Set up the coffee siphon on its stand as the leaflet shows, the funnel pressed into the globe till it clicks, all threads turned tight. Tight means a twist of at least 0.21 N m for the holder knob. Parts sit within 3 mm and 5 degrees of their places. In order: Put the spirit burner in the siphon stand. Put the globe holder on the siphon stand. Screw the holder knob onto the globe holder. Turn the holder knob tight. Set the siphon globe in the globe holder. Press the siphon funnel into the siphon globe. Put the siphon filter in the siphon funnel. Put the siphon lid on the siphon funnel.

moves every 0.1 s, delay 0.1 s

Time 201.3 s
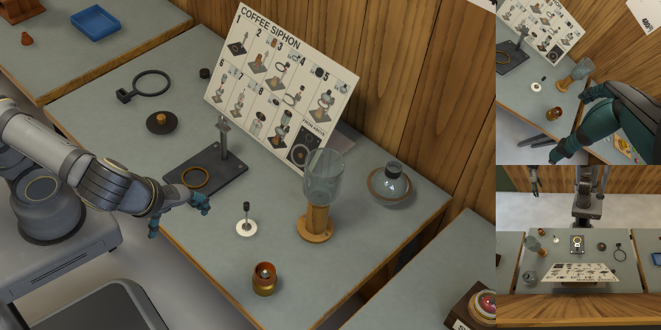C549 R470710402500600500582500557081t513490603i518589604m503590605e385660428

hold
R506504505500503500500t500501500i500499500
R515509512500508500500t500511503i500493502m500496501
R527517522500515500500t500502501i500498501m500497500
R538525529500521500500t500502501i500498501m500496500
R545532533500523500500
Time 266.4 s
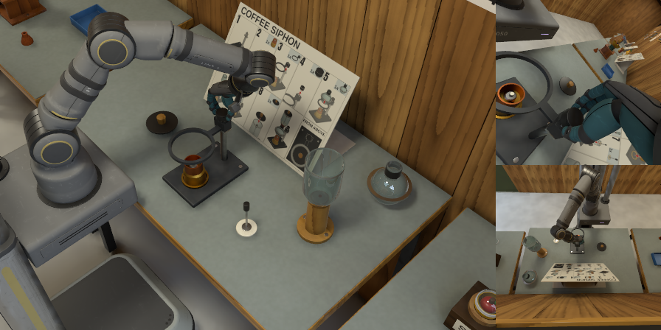C549 R485747508500600500426500568025t512520604i518558605m503558605e435672481

R499500500500572500500t507537483i498475490m500489496
R499500501500574500500
R500500501500574500500m500489496
R500500500500572500500t507537482
R500500500500569500500t506536483i503476491m502491497
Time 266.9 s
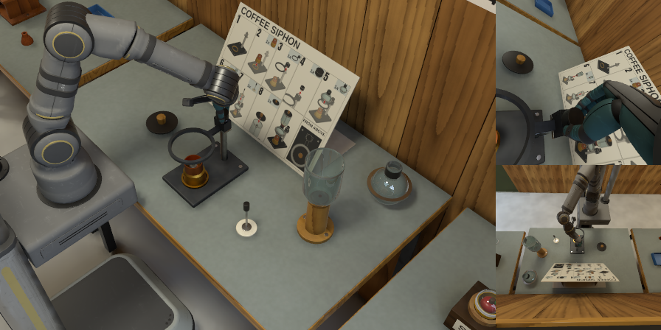C549 R485747508500600499514501599023t512521604i514557605m502555604e417662474

R499500500500559499500
R499500500500547499500t504534485
R499500500500536499500
R499500501500531499500t504532486i502476491
R499500501500529500500t504531486i502477491m500491496
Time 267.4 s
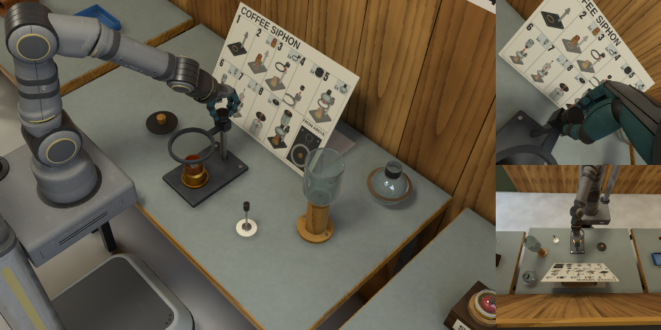C549 R485747508499600499580501560023t512522604i515558605m503556605e404659468

R499500501500529500500t504530487
R500500501500530500500t505530488i499478492
R500500500500531500500
R500500500499532499500
R501500500499536499500t508529488
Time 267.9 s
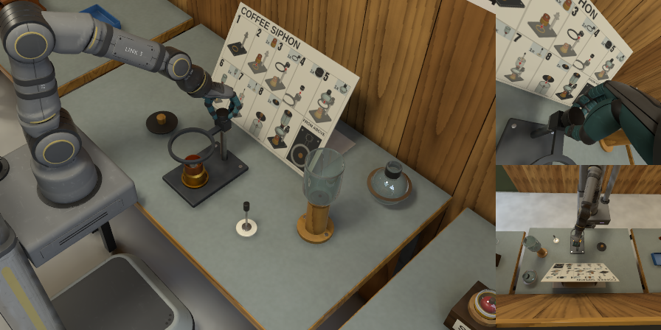C549 R485747508499600500596501527022t509523604i518558605m503557605e402658469

R501500500499548499500
R501499500499560500500
R501499500499569500500t508531486i499477491
R501499500499573500500
R500499500499574499500
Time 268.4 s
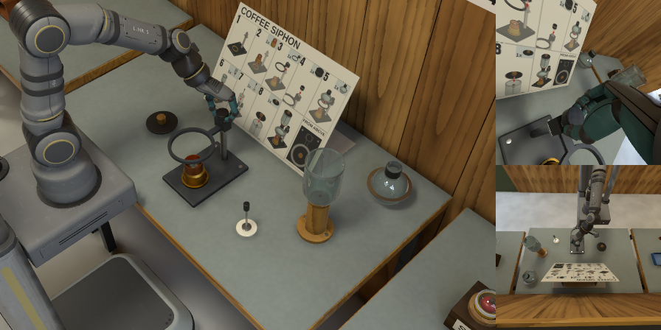C549 R485747508499600501590502457023t511522604i517558605m502557604e408660475

R500499500498575500500
R500500500498575500500
R500500500499574501500
R500499500499574501500
R499499500500567501500t509533485i500477491m501490496
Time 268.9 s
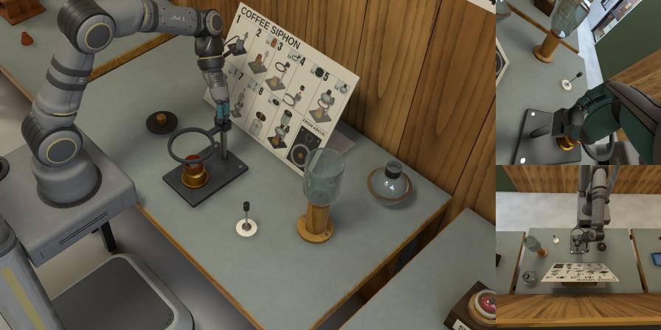C549 R485747508501600501510501400023t509522604i517558605m503557604e425668487

R499499500499547501500
Rt514532486i499478492m501489496
hold
Rt519531487i497480492
hold
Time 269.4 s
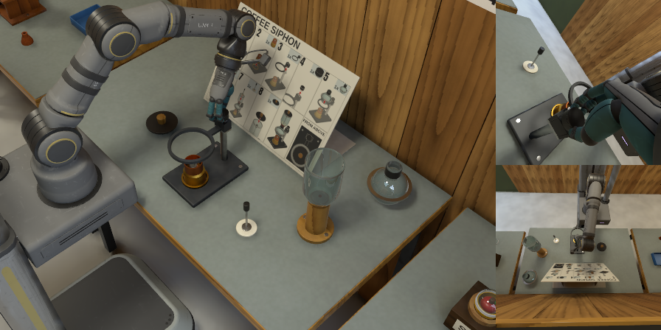C549 R485747508500600500451500413021t503523603i520556605m503557604e434676491

Rt515527490i497483494m500491497
R499499500501495500500t509513498i498492498m500496499
R499499500501487500500t499500500i501500500m500501500
R500499501501473500500t500499500i500501500
R500500501500459500500t500499500i500502500m500502500
R501500501500449500500t500499500i500502500m500502500
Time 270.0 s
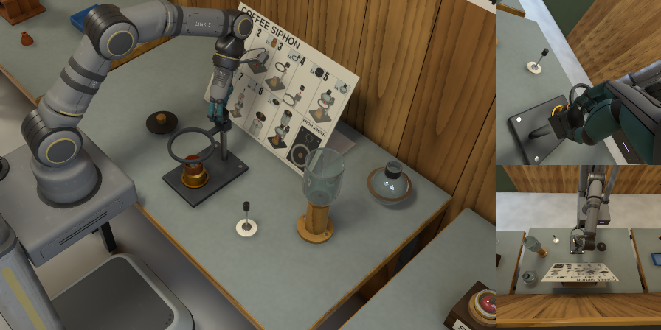C549 R485747508500600500461500408024t503521604i520558605m503558605e433674491

R501500500500445500500t500497500i500503500m500504500
R501500501500455500500t505493500i499506500m500505500
R501500500500472500500t507494501i498506500
Rt507496501i498502500m500501501
Rt505500501
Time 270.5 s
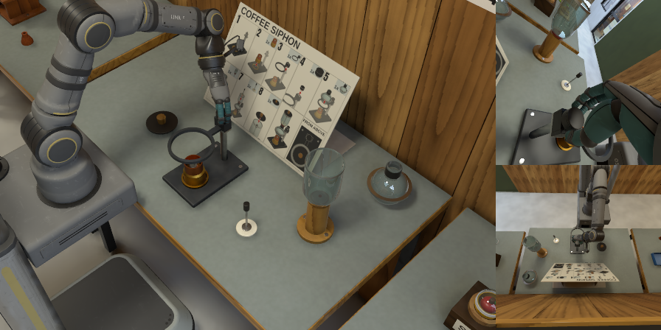C549 R485747508500600500523500403035t507516604i519564605m503563605e423667487

Rt503501500
Rt502501500
Rt501505500i500496500m500496500
Rt501510500i500491500m500490500
Rt501512500i500488500m500489500
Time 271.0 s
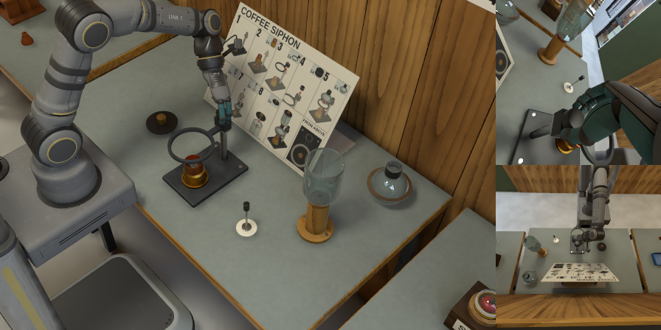C549 R486747508500600500526500403032t512517605i518562605m503561606e423667487

Rt501506499i500496499m500497499
Rt502520493i499489496m501494496
Rt504533485i499481492m501490494
Rt504536483i499478491m501487494
Rt504536483i499477491m500485495
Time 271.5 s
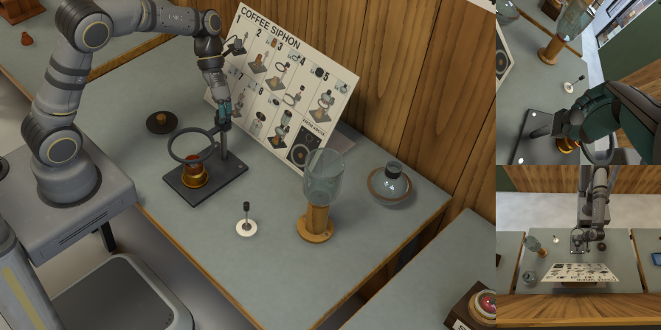C549 R486747509500600500526500403023t513522604i519557605m504558605e423667487

R500500499500503500500m500485494
R500500499500510500500
R500500499500519500500m501485494e512507503
R501500499500524500500
R501500499500527500500
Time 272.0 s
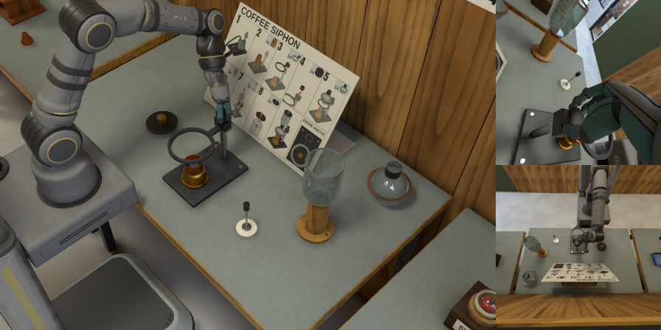C549 R485747508500600500517500402021t513522604i523555605m503557605e424668487

R500500499500528500500
R500500499500528500500t509536482
R499500499500528500500
R499500499500528500500
R498500499500529500500t515536482m500484493
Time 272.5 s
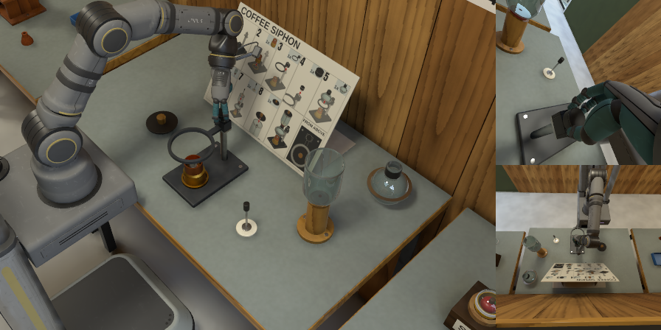C549 R486747508500600500476500403020t505523603i524552604m504558605e431672490

R498499499500527500500
R498499499500519500500t519536482i493482491m500483493
hold
R497499500t522536482
hold
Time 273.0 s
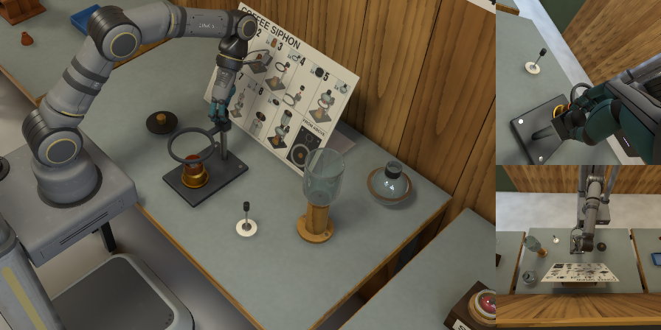C549 R487747508501600500452500412020t501523603i520553604m503559605e435676491

Rt525537481i498482492
Rt522535484i498483493m502485495
Rt512516496i498492497m501493498
Rt499500500i499500500m499500500
Rt499499500i499501500m499501500
